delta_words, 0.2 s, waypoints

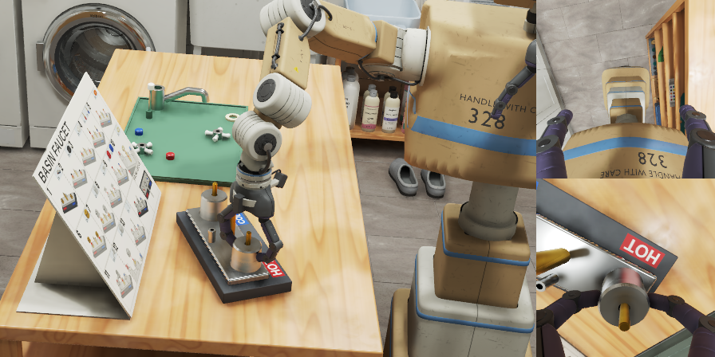R 31 886 1319, 0 100 0, 74 0 -67, 47, tips 0 -34 131, 0 29 131. L 521 623 1412, 0 100 0, -99 0 13, 126, tips 0 75 146, 0 -74 147. Base. Camera 1810, 4 48 87, 100 -8 0

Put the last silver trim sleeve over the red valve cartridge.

R right 1 down 5 tipaway 0 close 15t500510497i500487496 B500500500
